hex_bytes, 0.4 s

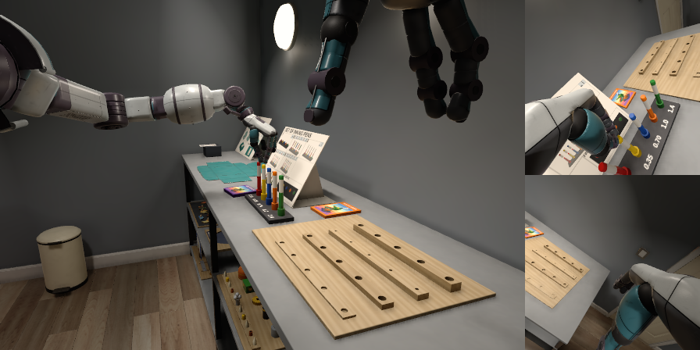R 115 9 314, 0 100 0, 93 0 37, 119, tips 21 -14 152, 30 130 154, 6 130 155. L 1 235 1248, 0 100 1, -98 0 21, 0, tips 21 -49 153, 26 -65 155, 8 -54 85. Base. Camera 415, 0 23 97, 100 2 0

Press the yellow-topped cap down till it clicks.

8008008008008008000008008008008008008008008008007FB8058CD800800800FFF800800800800800800800800800800800800
